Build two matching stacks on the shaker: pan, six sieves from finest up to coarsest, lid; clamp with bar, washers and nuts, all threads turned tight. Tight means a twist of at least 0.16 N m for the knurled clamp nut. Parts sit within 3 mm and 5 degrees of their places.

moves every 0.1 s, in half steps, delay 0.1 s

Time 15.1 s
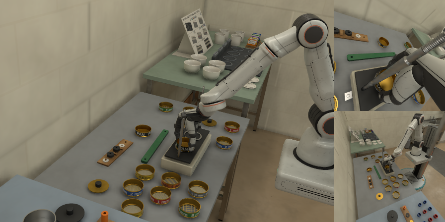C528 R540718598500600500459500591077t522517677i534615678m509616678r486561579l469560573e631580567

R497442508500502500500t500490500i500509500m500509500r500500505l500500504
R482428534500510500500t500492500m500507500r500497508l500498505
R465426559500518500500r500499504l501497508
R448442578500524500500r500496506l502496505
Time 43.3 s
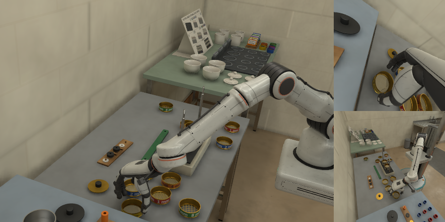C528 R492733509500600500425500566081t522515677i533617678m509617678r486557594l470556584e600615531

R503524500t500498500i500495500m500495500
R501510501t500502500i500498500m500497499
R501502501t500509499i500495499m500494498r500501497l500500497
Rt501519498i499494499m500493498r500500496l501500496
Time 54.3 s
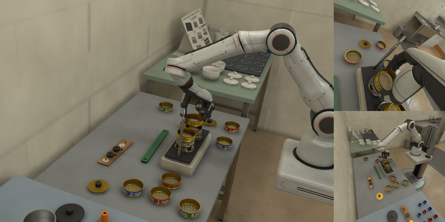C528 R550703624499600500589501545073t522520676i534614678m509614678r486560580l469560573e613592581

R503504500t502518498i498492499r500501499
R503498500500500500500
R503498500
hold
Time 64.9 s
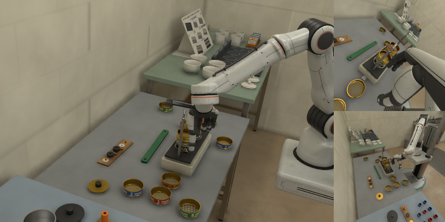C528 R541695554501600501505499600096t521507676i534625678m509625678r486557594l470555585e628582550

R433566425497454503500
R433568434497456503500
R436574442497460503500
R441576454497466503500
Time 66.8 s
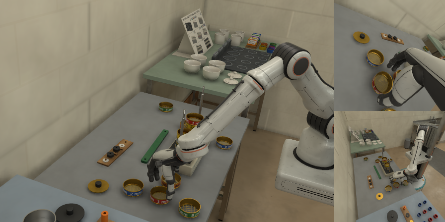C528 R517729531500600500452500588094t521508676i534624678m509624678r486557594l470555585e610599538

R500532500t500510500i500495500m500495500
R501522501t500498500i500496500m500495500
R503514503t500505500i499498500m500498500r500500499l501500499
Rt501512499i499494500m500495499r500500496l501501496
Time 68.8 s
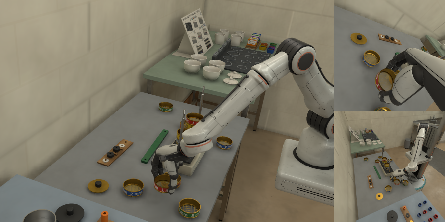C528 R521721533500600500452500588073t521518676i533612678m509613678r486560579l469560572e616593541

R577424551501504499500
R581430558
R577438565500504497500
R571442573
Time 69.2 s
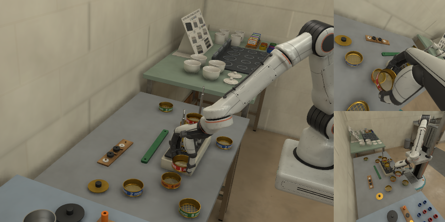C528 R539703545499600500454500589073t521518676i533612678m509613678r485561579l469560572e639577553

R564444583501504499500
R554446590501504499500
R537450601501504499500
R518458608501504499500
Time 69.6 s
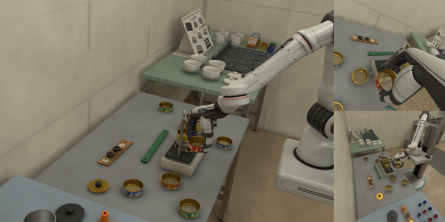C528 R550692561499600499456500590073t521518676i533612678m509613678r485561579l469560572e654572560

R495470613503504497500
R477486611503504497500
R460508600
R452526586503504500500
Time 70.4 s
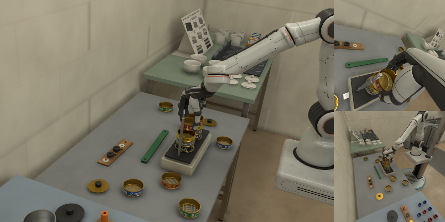C528 R541694597501600499460502591073t521518676i533612678m509613678r485561579l469560572e646574566

R501518501
hold
hold
R500504500
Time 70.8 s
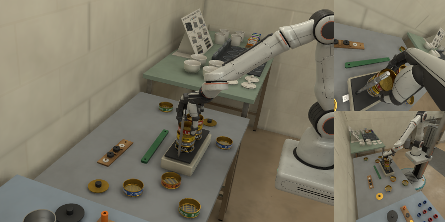C528 R541699598500600500459500591073t521518676i533612678m509613678r485561579l469560572e643575566

R500510500
R500512500
R501508501
R503504500
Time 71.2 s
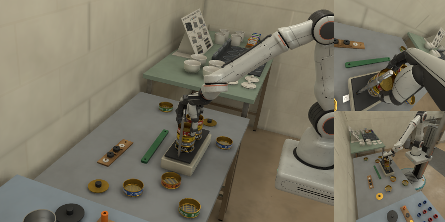C528 R540701598500600500459500591073t521518676i533612678m509613678r485561579l469560572e642575566

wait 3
R501498501t500509499i500495499m500496499
Rt500501500i500499500m500499500
R501496501t500499500i500501500m500501500
R501494501t500499500i500502500m500502500
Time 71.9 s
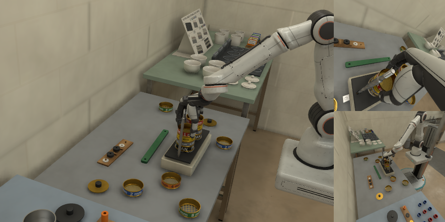C528 R540702598500600500459500591075t521517676i534613678m509613678r485561579l469560572e641575566

R503490500t500498500i500503500m500503500
R503484500t500498500i500503500m500503500
R501464499t500492500i500508500m500508500r500498505l501498505
R499440493t500492500i500509500m500509500l500498504
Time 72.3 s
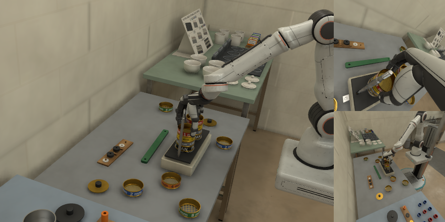C528 R540700598500600500459500591080t521515676i534616678m509616678r485561579l469560572e642575566

R492418474r500497510l501497508
R482410453t500498500r500499506l500499505
R466418430r500500505l500500504
R452438419r500500503l501500502
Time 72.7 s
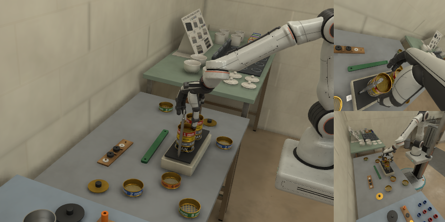C528 R537681591499600500460499591096t521508676i534625678m509625678r486558589l469556580e649573564

R439466409r500500503l501500502
R431490406r500500503l501500502
R426516413r500499502l501500502
R424534415r500499502
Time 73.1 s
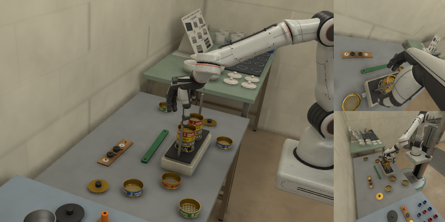C528 R526675573500600501460500592096t521508676i534625678m509625678r486558592l469557582e640576561

R426552424l501499501
R430564431l500499501
R435574438
R437582444
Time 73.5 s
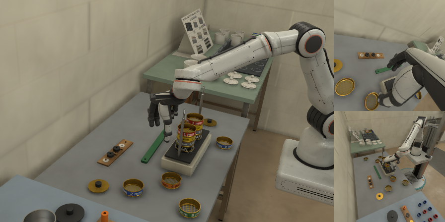C528 R510685556501600501460500592096t521508676i534625678m509625678r486557594l470556584e621586553

R444588451
R450594454
R458598460
R467594468
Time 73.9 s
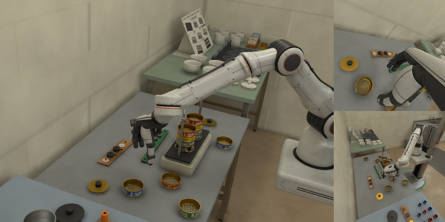C528 R497705545502600500460500591096t521508676i534625678m509625678r486557594l469555584e605601545

R476582478
R485570487
R493554493
R499536499
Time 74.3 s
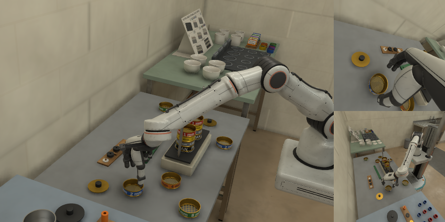C528 R491723539501600500460500591096t521508676i534625678m509625678r486557594l469555584e597613541

R503518500
hold
hold
R501496501
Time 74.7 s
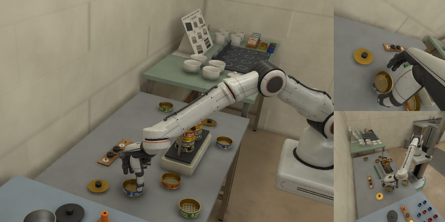C528 R491729539501600500459500591096t521508676i534625678m509625678r486557594l469555584e595616540

hold
hold
hold
R501496501
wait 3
R503514503t500506500i500494500m500494500
R504530504t500512500i500488500m500489500
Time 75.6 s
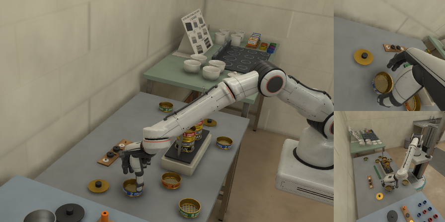C528 R490728539500600500459500591096t521508676i534625678m509625678r486557594l469555584e595616541

R504538504t500512500i500487500m500488500
R501534501t500501500i500499500m500499500
R501522501t501504500i500499500m500499499r500500499l501500499
R503514500t501507500i499498500m500499499r500500496l501501497
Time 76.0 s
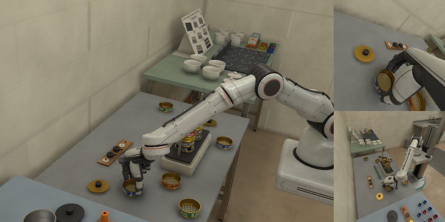C528 R490735539500600500459500591077t521516677i534614678m509615678r486557594l469555584e594619540

Rt501509500i499495500m500496500l501501496
R503498500t500509500i499494500m500495500r500500496
Rt500510499m500494499r500500496l500501497
Rt500511499i500493500m500493499r500500496l500501497
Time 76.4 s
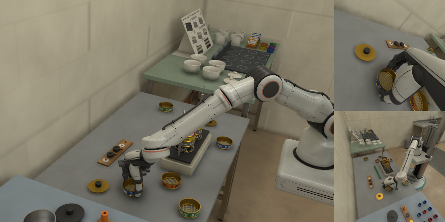C528 R490737539500600500459500591075t521519677i533615678m509615678r486557590l470556581e593620540

Rt501512499i500492499r500501496l500501497
Rt501513499m500493499r500501497l500501497
R501494501t501515498i499492499r500501497l500501497
R503470503
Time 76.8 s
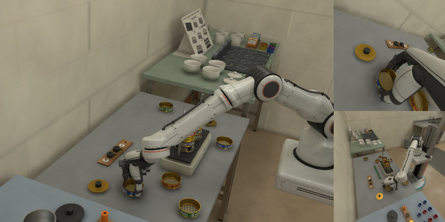C528 R490737539500600500459500591074t521519677i534614678m509614678r486558585l469558576e593620540

R504440510t501517498i499491499m500492499r500501497l501501498
R511412531
R518402553t501518498r500501497l500501498
R521404571
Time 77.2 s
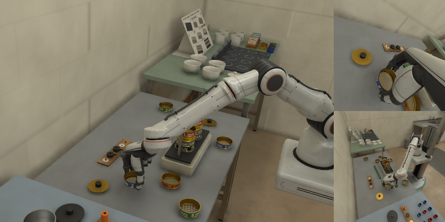C528 R492724543500600500459500591073t521519676i534613678m509614678r486559582l470559574e599609544

R526410584m500491498r499502498
R527420591
R528420595
R534426595
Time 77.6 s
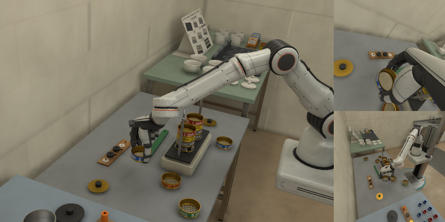C528 R496707559500600499459500591073t521519676i534613678m509614678r486560580l469560573e606598552

R539430598
R544434597
R547438594
R557442593
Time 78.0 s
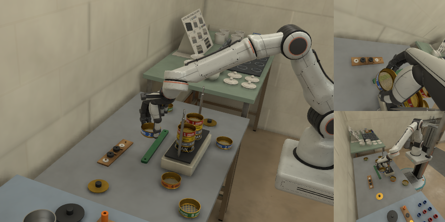C528 R505691583500600499459501591073t521519676i534613678m509614678r485560580l469560573e621585563

R568448587
R585456573
R598470552
R606496520
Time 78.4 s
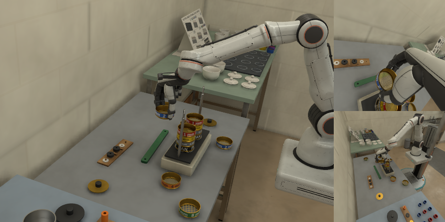C528 R518681599500600499459501591073t521519676i534613678m509614678r485560580l469560573e633578567

R599522493
R575542477
R547550477
R521550485
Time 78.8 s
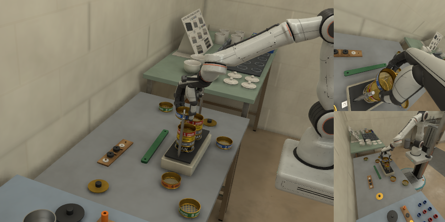C528 R539686599499600500459500591073t521519676i534613678m509614678r485560580l469560573e649573566

R509538494
R503520500
hold
hold
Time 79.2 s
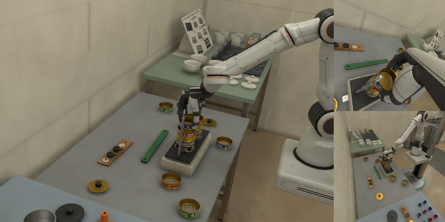C528 R541693598500600500459500591073t521519676i534613678m509614678r485560580l469560573e647574566

hold
R501504499
R501510499
R500512500
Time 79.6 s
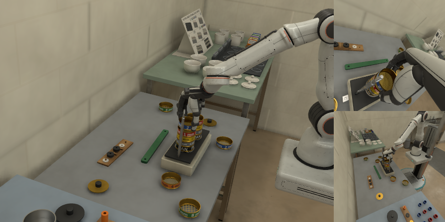C528 R541694598500600500459500591073t521519676i534613678m509614678r485560580l469560573e646574566

R500508500
R501504501
hold
hold
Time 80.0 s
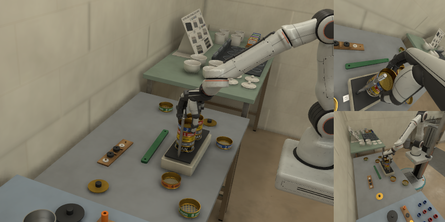C528 R540696598500600500459500591073t521519676i534613678m509614678r485560580l469560573e645574566

R503498500
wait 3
R503500500
hold
hold
Rt500514499i499493500m500494499
R501498501t500505500i500498500m500498500
R501496501t500499500i500501500m500501500
R503494500t500499500i500501500m500501500
R503490500t500498500i500502500m500502500
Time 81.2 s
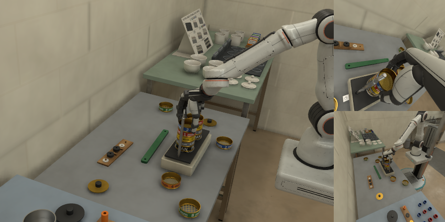C528 R541696598500600500459500591076t521517677i534615678m509615678r485560580l469560573e645574566

R501484501t500498500i500502500m500502500
R503462503500502500500t500494500i500506500m500506500r500499502l500499502
R513442507500506500500t500491500i500509500m500509500r500498506l500500504
R541432525500514500500t500493500r500499505l501498505
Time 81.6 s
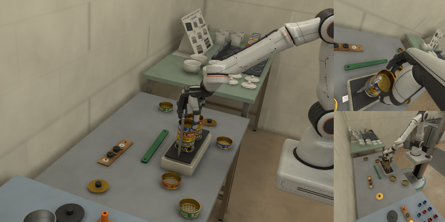C528 R542688598500600500461500592088t521511677i534621678m509621678r486559582l468559575e650573566

R570440544500524500500r500498510l502497508
R590470558500530500500r500499507l502497505
R595502567499534499500r500499507l501498504
R595534569500536497500l500500503
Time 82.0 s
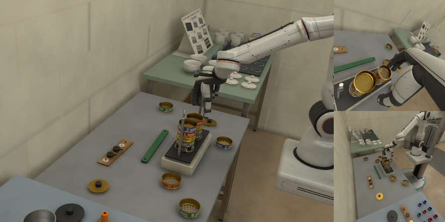C528 R556680608499600500478500598096t521508677i534625678m509625678r486557591l470556582e660571566

R589552569501538499500
R582568565501540499500l500500502
R575578561503540497500
R570588558503538497500
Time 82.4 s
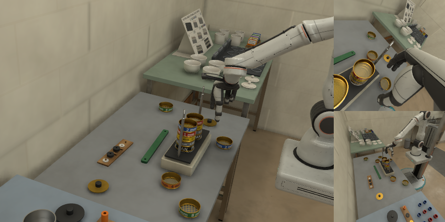C528 R574692622499600499506501600096t521508677i534625678m509625678r486557594l469556584e663571566

R563594556501538499500
R556596549501534499500
R546596542503530497500
R533586529503524497500
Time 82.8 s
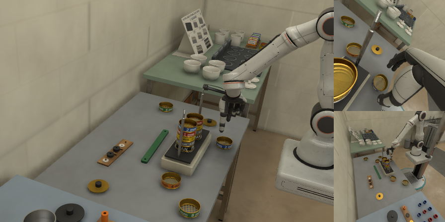C528 R587712634499600499532501595096t521508677i534625678m509625678r486557594l469556585e650573572

R522574517501518499500
R513556510503510500500
R507540504503506500500
R503520500
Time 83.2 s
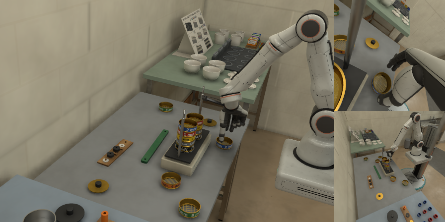C528 R591727638500600500543500590096t521508677i534625678m509625678r486557594l469556585e637578580

hold
R503500500500500500500
hold
R500502500t500503500i500497500m500497500
R501514501t500508500i500491500m500492500
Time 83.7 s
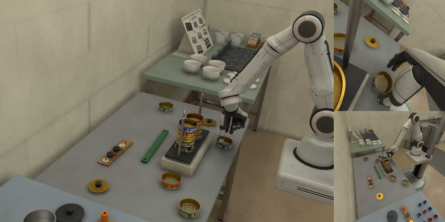C528 R591729638500600500544500590096t521508677i534625678m509625678r486557594l469556585e635579581

R503528503t500512500i500488500m500488500
R504534501t500511500i500489500m500488500
R503534500t500504500i500495500m500495500
R501522499t500499500i499500500m500501500
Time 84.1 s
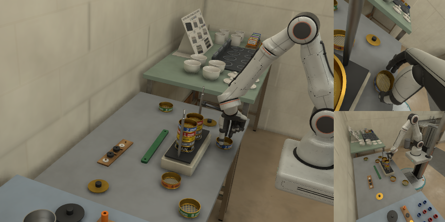C528 R591735638500600500544500590075t521517677i534613678m509613678r486557594l469556585e629582584

R501514499t501507500i499497500m500498500r500500498l501500498
Rt501509500i499496500r500500496l501501496
Rt501510499i500494499m500495499r500500496
Rt501511499i500493499m500494499r500500496l501501496
